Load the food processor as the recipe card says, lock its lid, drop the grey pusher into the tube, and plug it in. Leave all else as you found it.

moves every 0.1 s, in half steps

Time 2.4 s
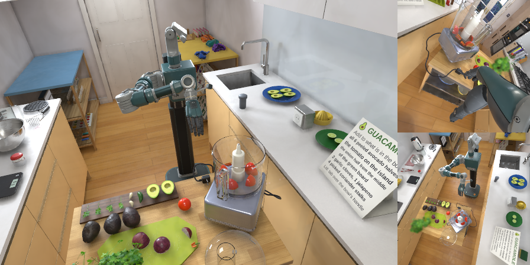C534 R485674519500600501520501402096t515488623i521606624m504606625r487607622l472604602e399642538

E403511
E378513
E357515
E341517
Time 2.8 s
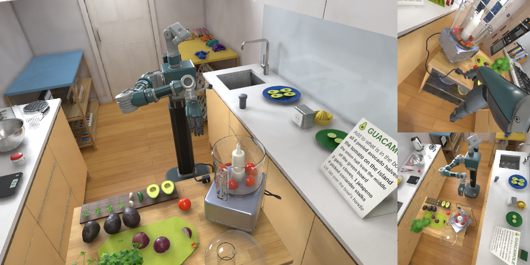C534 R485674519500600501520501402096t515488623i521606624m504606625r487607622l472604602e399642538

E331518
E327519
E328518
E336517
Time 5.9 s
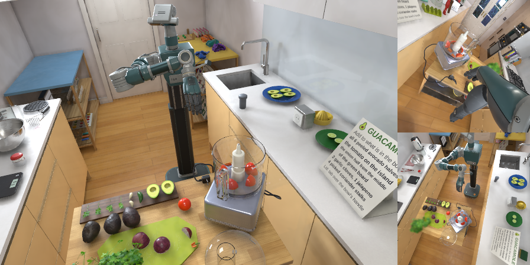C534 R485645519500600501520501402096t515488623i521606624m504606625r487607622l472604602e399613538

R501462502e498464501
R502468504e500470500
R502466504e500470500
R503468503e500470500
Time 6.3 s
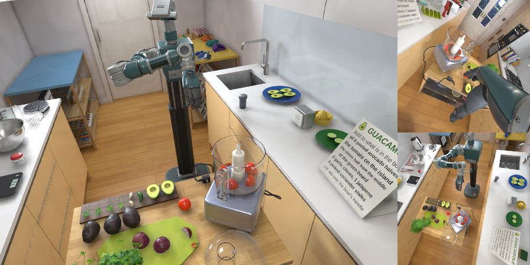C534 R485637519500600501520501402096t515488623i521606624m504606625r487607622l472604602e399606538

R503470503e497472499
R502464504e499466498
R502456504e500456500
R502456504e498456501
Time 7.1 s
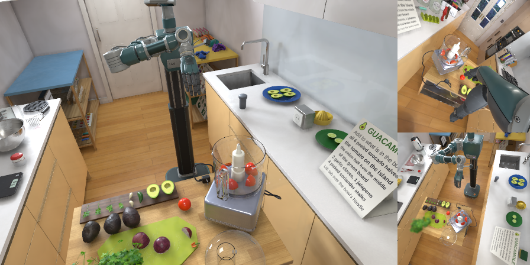C534 R485620519500600501520501402096t515488623i521606624m504606625r487607622l472604602e399589538

R502480504e497476499
R502490504
hold
hold
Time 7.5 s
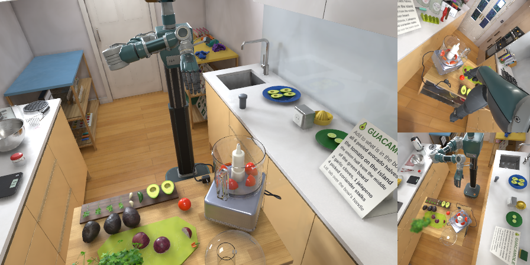C534 R485618519500600501520501402096t515488623i521606624m504606625r487607622l472604602e399586538

hold
hold
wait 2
R503502507504498498500
R505508513507496497500
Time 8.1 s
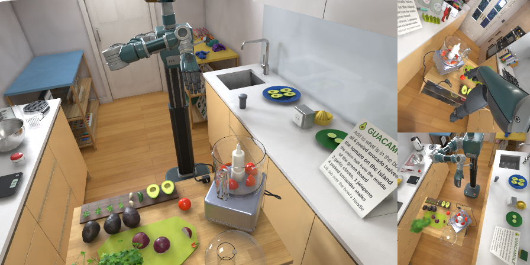C534 R485619520501600503521503402096t515488623i521606624m504606625r487607622l472604602e399586538

R508514519513496495500
R512516523517494493500
R514520529522492491500e489516500
R515520537527490487500e487522501
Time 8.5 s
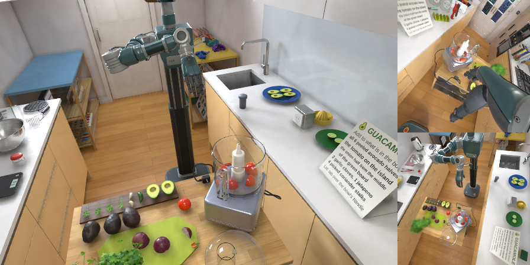C534 R487622525506598517527515405096t515488623i521606624m504606625r487607622l472604602e397589537

R516520545532488483500e479528502
R518518551536488481500e484530502
R520514555539488478500e482536503
R521506558543488474500e478538505
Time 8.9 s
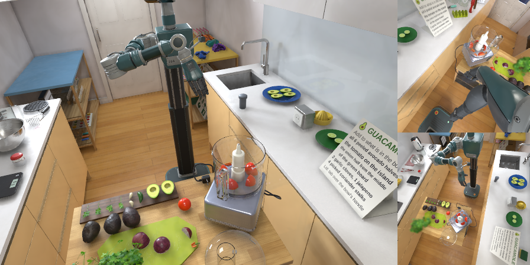C534 R492626537518588544539534414096t515488623i521606624m504606625r487607622l472604602e394596538

R522498560546490470500e473544507
R520488561551492466500e471548509
R520476559554494463500e472548511
R517462552557496460500e469550515
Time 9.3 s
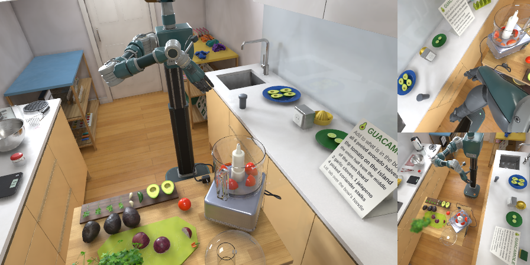C534 R496621550535559573554551433096t515488623i521606624m504606625r487607622l472604602e389605540

R513448542557500455500e466552518
R508436529561506454500e463552521
R501428513563510453500e467554524
R494420491565516452500e464552528
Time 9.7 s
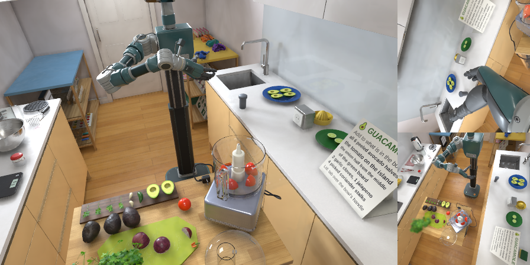C534 R498607555549514586569555452096t515488623i521606624m504606625r487607622l472604602e382615544

R485418467569520453500e463550530
R473422444570526454500e462552535
R463430420571532456500e462552539
R451444401573536457500e461548542
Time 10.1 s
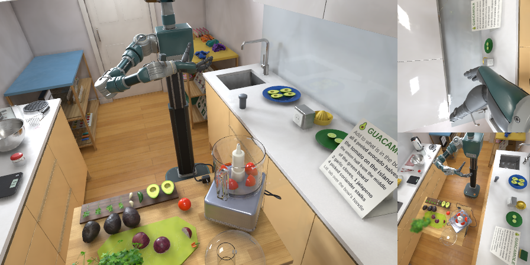C534 R492586540559449562580549465096t515488623i521606624m504606625r487607622l472604602e374626551

R438464385576540463500e460544544
R426490370578542468500e459540547
R417514363577544473500e459536549
R408542365580544478500e460532551
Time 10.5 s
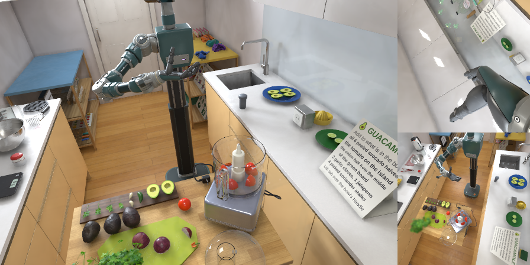C534 R474585509554416504580550468096t515488623i521606624m504606625r487607622l472604602e365633560

R403570373579544483500e461528553
R400596385581542487500e461522553
R397618401583540492500
R394634420585536496500
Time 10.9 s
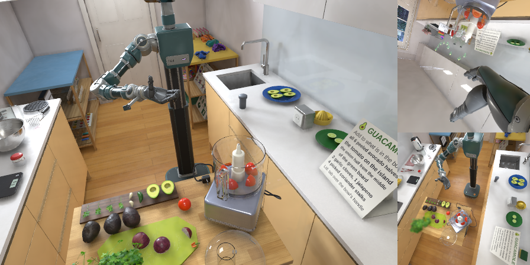C534 R455603486542425448577560476096t515488623i521606624m504606625r487607622l472604602e357638571

R393646444585532496500e463508552
R391654466587530495500e465506553
R391658492590528494500e467502552
R388654515593528490500e466498555
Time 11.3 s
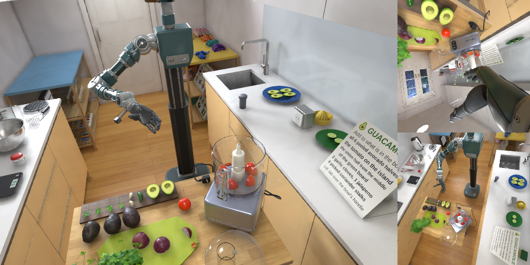C534 R427643476521481404577564504096t515488623i521606624m504606625r487607622l472604602e349639583

R383644537595532483500e468496554
R383624552592536478500e472496552
R388602565589538475500e475494549
R397578570582538473500e477492544
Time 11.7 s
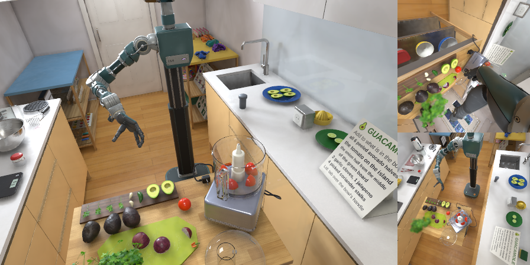C534 R401670488499544410589541519096t515488623i521606624m504606625r487607622l472604602e343638594

R406556572574540474500e480490541
R420538574566538477500e483490537
R431524575561536480500e486490534
R439512574556534479500e486488529
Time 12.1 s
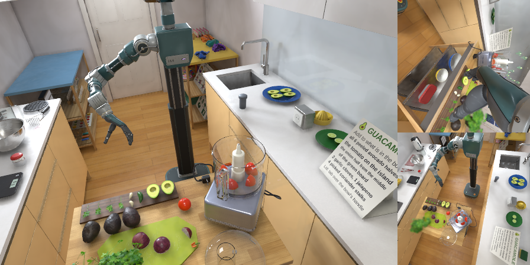C534 R386679503491578439597520511096t515488623i521606624m504606625r487607622l472604602e339636603

R448502569551530482500e487486527
R455496566545526484500e487484522
R464492560542524487500e490488519
R470488553539520489500
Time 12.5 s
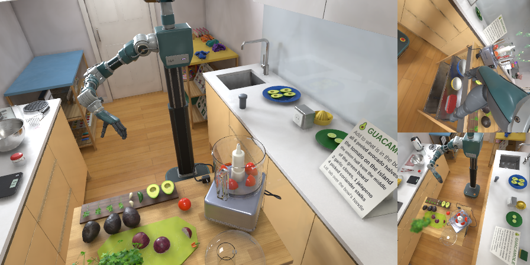C534 R375679520493596475600505494096t515488623i521606624m504606625r487607622l472604602e336633609

R474484547532518489500
R479482543527514491500
R485484536523512493500
R488486529519510494500
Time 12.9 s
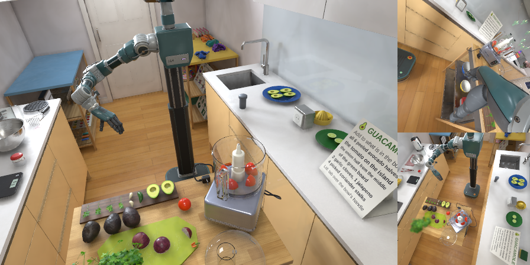C534 R371676529499600494599500485096t515488623i521606624m504606625r487607622l472604602e334631612

R492490523514506497500
R496492517510504498500
R500494511
hold
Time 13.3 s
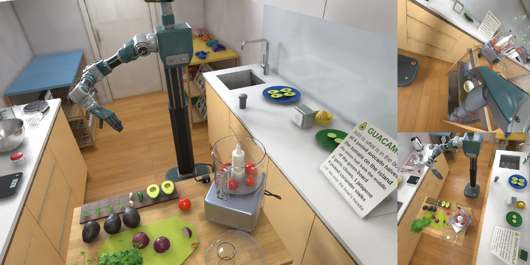C534 R370674532500600500598500483096t515488623i521606624m504606625r487607622l472604602e334630613

hold
R501500502
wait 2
Rr500498500
Ri501500500m501500500r500475500l501490505
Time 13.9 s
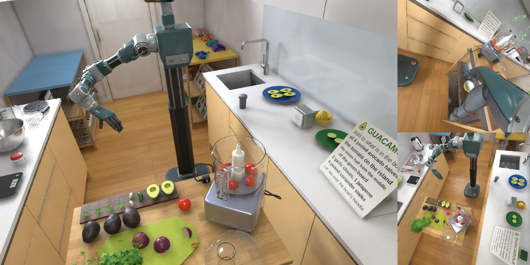C534 R370675532500600500598500483096t515488623i521606624m504606625r487606622l472604602e334630613

Ri502500500m502500500r501445484l504460505
Ri502500500r502442458l507438483
Rr502465448l506450456
Rr501490464l503478457
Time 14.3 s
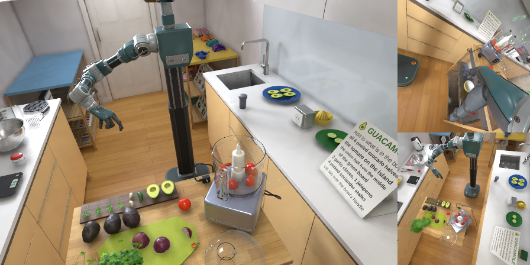C534 R370675532500600500598500483096t515488623i523606624m506606625r489541581l478540585e334630613

Rl500499478
Rl500501494
Rl501500498 B501500501
Rl501500498 B506498505
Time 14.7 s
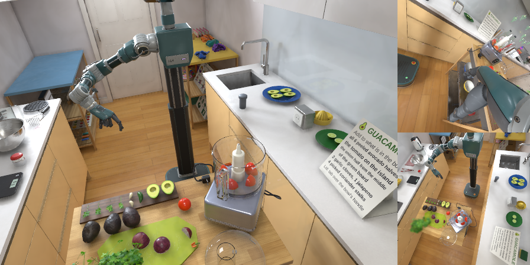C534 R370674532500600500599500483096t515488623i523606624m506606625r490540567l479538562e334630613

B515495512
Rl500500498 B526492521
B536489529
Rl500500499 B544486535
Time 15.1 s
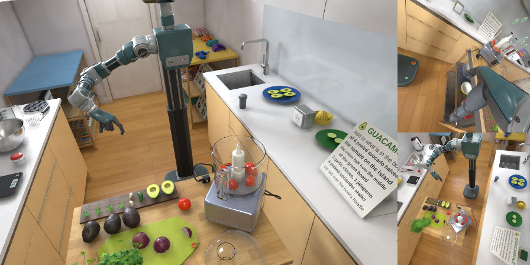C534 R375674518500600499599500488096t515488623i523606624m506606625r490540567l479538560e335630596

Rl500501499 B549485539
B553484542
B554484544
B554484544
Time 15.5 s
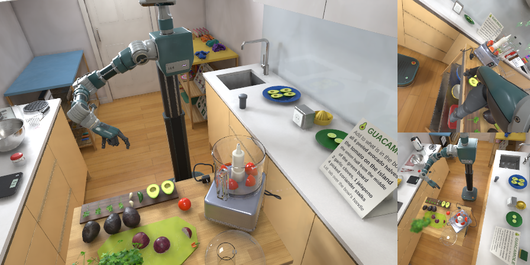C534 R390675486500600500600500501096t515488623i523606624m506606625r490540567l478539559e340630559

B552485542
B548486538
B541488533
B533490527
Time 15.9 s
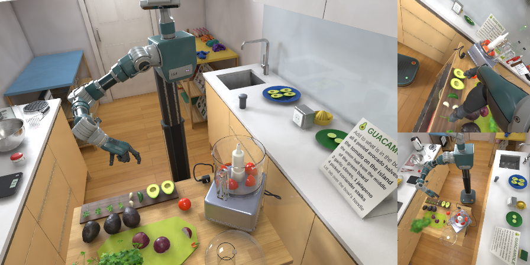C534 R408675458500600500599500512096t515488623i523606624m506606625r490540567l478539559e350630526

B523493520
B513496511
hold
hold
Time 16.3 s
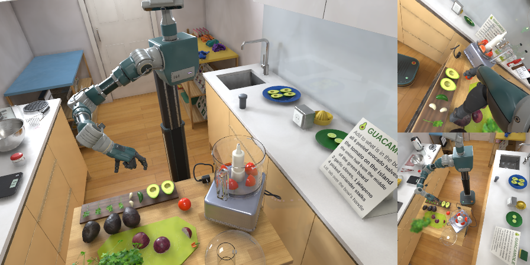C534 R415675450500600500599500516096t515488623i523606624m506606625r490540567l478539559e354630515

hold
hold
hold
hold
